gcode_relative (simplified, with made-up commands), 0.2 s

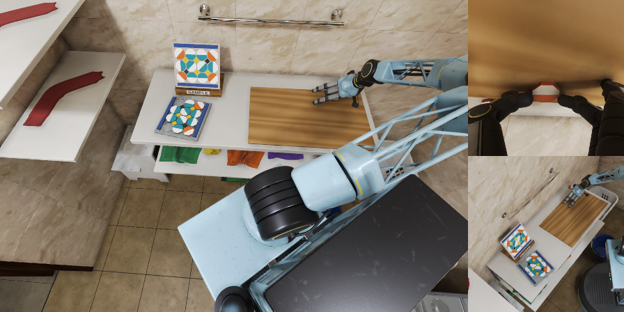R 393 -708 24, 43 -13 -89, 43 90 8, 41, tips 0 -34 158, 30 107 170, 0 30 160, -30 105 171. Camera -6 167 854, 40 -26 -88, -55 -84 0

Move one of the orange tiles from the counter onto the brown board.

G91 G1 X0.0 Y-0.3 Z2.0 A0.0 B0.0 C0.0 S43.1
M100 (thumb) 0.0 -2.0 0.0
M100 (middle) 0.0 2.5 0.1
